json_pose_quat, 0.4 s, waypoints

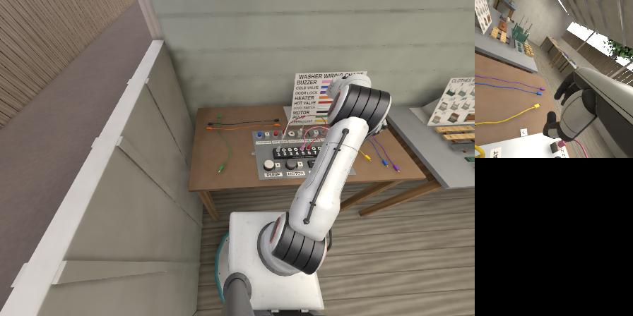R 560 -485 145, -21 -28 -94, -45 -82 35, 21, tips 24 37 154, 24 96 156, 9 61 105, -14 57 94, -30 55 84. Base. Head 0 56. Camera 13 155 751, 55 0 -83, 0 -100 0
{"arm": {"position": [0.560, -0.485, 0.145], "rotation": [0.164, 0.953, -0.247, -0.066], "gripper": 0.021, "thumb": [0.024, 0.037, 0.154], "index": [0.024, 0.096, 0.156], "middle": [0.009, 0.061, 0.105], "ring": [-0.014, 0.057, 0.094], "little": [-0.030, 0.055, 0.084]}, "base": [0.000, 0.000, 0.000], "head": [0.000, 0.984]}

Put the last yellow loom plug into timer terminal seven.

{"arm": {"position": [0.530, -0.521, 0.133], "rotation": [0.142, 0.965, -0.075, -0.208], "index": [0.025, 0.097, 0.156], "middle": [0.008, 0.062, 0.104]}}
